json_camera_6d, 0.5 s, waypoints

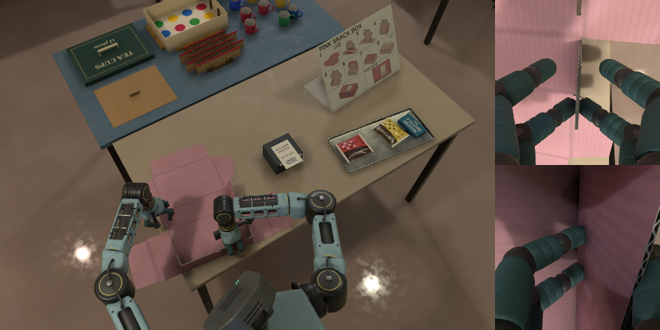R -51 293 1514, 11 69 72, 41 62 -67, 0, tips 19 1 128, 19 14 130, -19 13 130, -19 0 127. L -308 188 1531, 18 45 87, -89 45 -5, 34, tips 19 25 131, 19 -25 131, -19 -7 127, -19 7 127. Base. Camera 2224, -2 -52 -85
{"right": {"position": [-0.051, 0.293, 1.514], "rotation": [0.906, -0.367, 0.210, 0.407, 0.625, -0.666], "gripper": 0.000, "thumb": [0.019, 0.001, 0.128], "index": [0.019, 0.014, 0.130], "middle": [-0.019, 0.013, 0.130], "ring": [-0.019, 0.000, 0.127]}, "left": {"position": [-0.308, 0.188, 1.531], "rotation": [0.421, 0.766, -0.486, -0.889, 0.455, -0.053], "gripper": 0.034, "thumb": [0.019, 0.025, 0.131], "index": [0.019, -0.025, 0.131], "middle": [-0.019, -0.007, 0.127], "ring": [-0.019, 0.007, 0.127]}, "base": [0.000, 0.000, 0.000]}

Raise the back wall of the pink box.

{"right": {"position": [-0.050, 0.296, 1.519], "rotation": [0.905, -0.371, 0.211, 0.410, 0.620, -0.669], "gripper": 0.000, "thumb": [0.020, 0.017, 0.118], "index": [0.018, -0.015, 0.114], "middle": [-0.020, -0.017, 0.112], "ring": [-0.020, 0.021, 0.113]}, "left": {"position": [-0.299, 0.188, 1.527], "rotation": [0.421, 0.766, -0.486, -0.889, 0.454, -0.054], "gripper": 0.034, "thumb": [0.019, 0.025, 0.132], "index": [0.019, -0.025, 0.131], "middle": [-0.019, 0.004, 0.121], "ring": [-0.019, -0.004, 0.121]}, "base": [0.000, 0.000, 0.000]}
